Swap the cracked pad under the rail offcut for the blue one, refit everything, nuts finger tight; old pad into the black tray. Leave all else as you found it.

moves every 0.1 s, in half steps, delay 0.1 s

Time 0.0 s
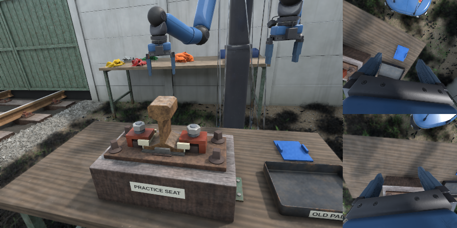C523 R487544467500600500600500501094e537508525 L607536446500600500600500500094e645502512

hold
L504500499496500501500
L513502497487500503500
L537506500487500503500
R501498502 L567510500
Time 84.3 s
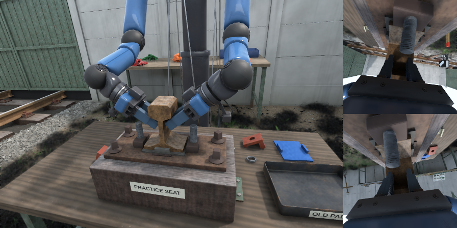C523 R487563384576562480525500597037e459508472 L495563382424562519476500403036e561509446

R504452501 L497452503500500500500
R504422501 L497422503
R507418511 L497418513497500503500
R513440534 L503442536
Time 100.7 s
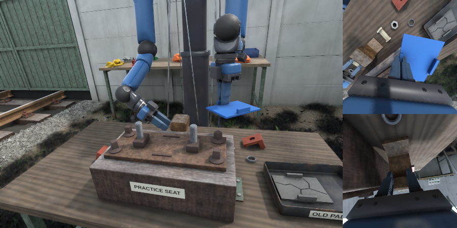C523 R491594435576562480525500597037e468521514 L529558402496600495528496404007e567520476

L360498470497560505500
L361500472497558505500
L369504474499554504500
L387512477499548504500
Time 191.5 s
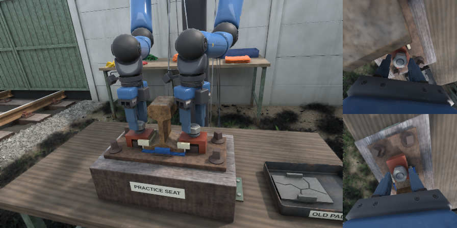C523 R470567388500600500516500599047e469506469 L512567378500600500562501578047e551508448

R500498500500386500500 L500498500500386500500
R500500500498384500500 L500498500500384500500
R500500500498384500500 L500500502500384500500
R500498500500388500500 L500500502500388500500
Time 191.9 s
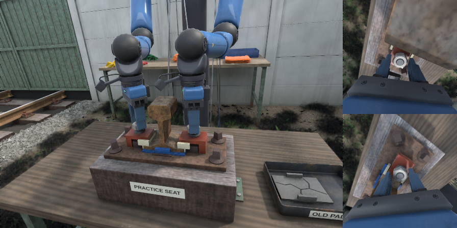C523 R470567389500600500435500576047e469507469 L512567378500600500480500598047e551508448

R500498500500396500460 L500500502500396500460
R500500500500434500460 L500498500500434500460
R500500500500474500460 L500498500500474500460
R500498500 L500500500500494500460
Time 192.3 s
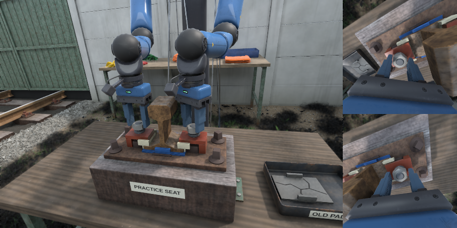C523 R470567388500600500406500534047e469506468 L512567378500600500434500576036e551508448

hold
R502500501500500500464
hold
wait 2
R502500501500546500500 L500500500500548500500
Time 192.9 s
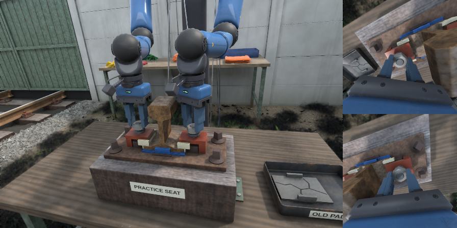C523 R470567388500600500408500538036e469506468 L512567378500600500438500578036e551508448

R502500501500594500500 L500500500500594500500
R502500501500610500500 L500500500500608500500
R502500501500612500500 L500500500500610500500
R502500501500614500500 L500500500500612500500
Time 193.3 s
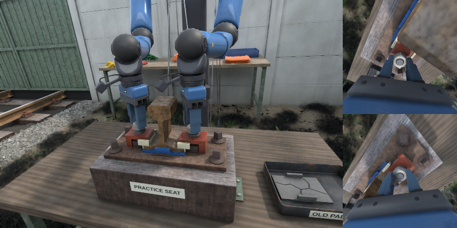C523 R470567388500600500455500589036e469506468 L512567378500600500505500600036e551508448

R502500500500614500500 L500500500500612500500
R502500500500612500500 L500500500500610500500
R502500500500612500500 L500500500500610500500
R502500500500612500500 L500500500500610500500
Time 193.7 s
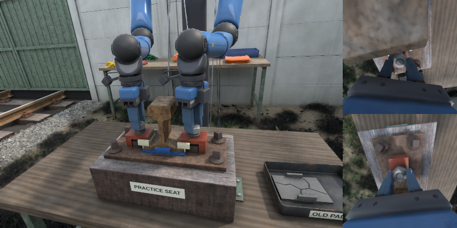C523 R470567389500600500546500589036e469506469 L512567378500600500584500555036e551508448

R502500500500612500500 L500500500500612500500
R502500500502612500500 L500500500500612500500
R502500500502614500500 L500500500500612500500
R502500500500614500500 L500500500500610500500
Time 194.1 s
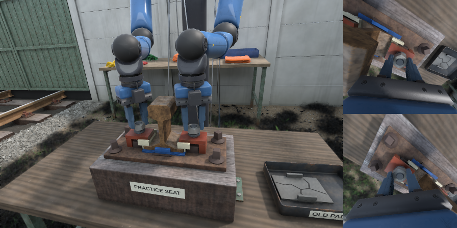C523 R470567389500600500594500535036e469506469 L513567378500600500599500484036e551508448

R502500500500612498500 L500500500500610500500
R502500500500612498500 L500500500500612498500
R502500500500610498500 L500500500500612498500
R502500500500610498500 L500500500500610500500
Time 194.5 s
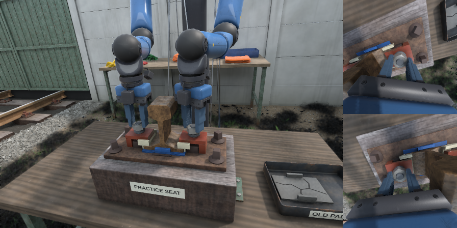C523 R470567389500600500583500444036e469507469 L513567378500600500545500411036e551508448

R502500500500612498500 L500500500500612498500
R502500500500612498500 L500502500498612499500
R500500500500610498500 L500502500498610500500
R500500500500610498500 L500502500498610500500
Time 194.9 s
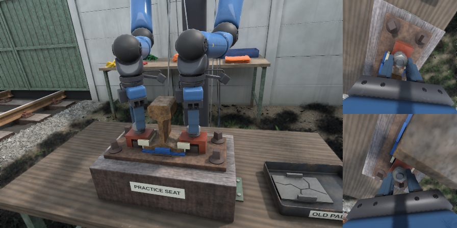C523 R470567389500600500524500403036e469506469 L513567378500600500474500404036e551508448

R500500500500612498500 L500502500498612500500
R500500500500612498500 L500502500498612500500
R500500500500606498500 L500502500498606500500
R500500500500580498500 L500502500498580500500
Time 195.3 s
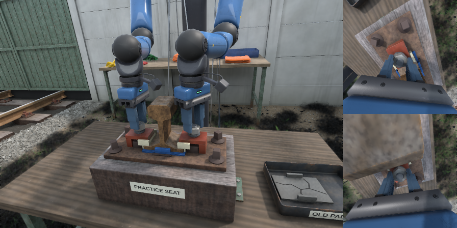C523 R470567388500600500439500421036e469506468 L513567378500600500408500461036e551508448

R500500500500554498500 L500502500498552500500
R500500500500544498500 L500502500498544500500
R500500500500542498500 L500502500498544500500
R500500500500538498500 L500502500498538500500
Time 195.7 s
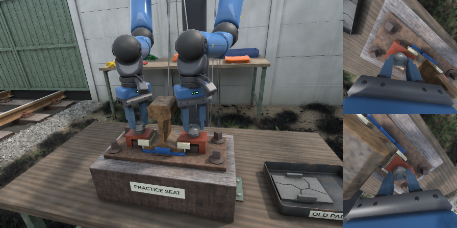C523 R470567388500600500417500445036e469506468 L513567378500600500400500492036e551508448

R500500500500530498500 L500500500500530500500
R500500502500520500500 L500500500500520500500
hold
hold
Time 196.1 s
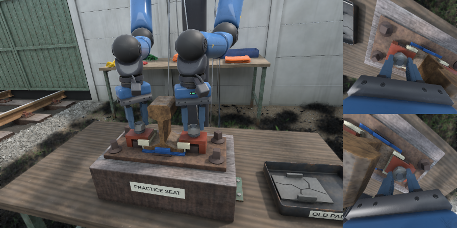C523 R470567388500600500412500453036e469506469 L513567378500600500400500501036e551508448

R500500502500518500500
R500500502500528500500
R500500502500522500500
hold
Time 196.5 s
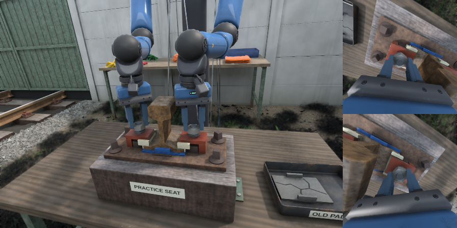C523 R470567388500600499407500462036e469507469 L513567378500600500400500502036e551508448

R502500500502510500500
hold
hold
R500500502500506498514 L500500500500502500514
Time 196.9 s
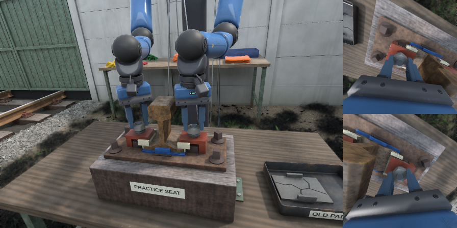C523 R470567388500600500407500464036e469506468 L512567378500600500400500502036e551508448

hold
hold
hold
R500500502500504500500 L500500500500502500500
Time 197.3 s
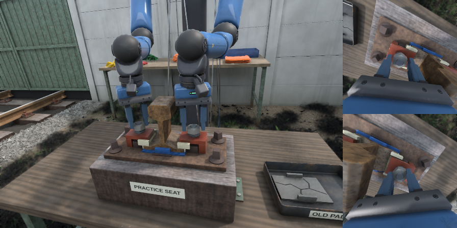C523 R470567389500600500406500465047e469506469 L512567378500600500400500503050e551508448

hold
hold
R501490498 L500492502
R500478498 L500478502
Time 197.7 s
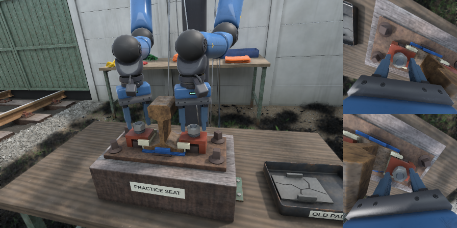C523 R470567389500600500406500466050e469506469 L512567378500600500400500503050e551508448

R500450500 L500450500
R500426502 L500424500
R500410502 L500410502
R499410502500500500530 L500412502500500500530
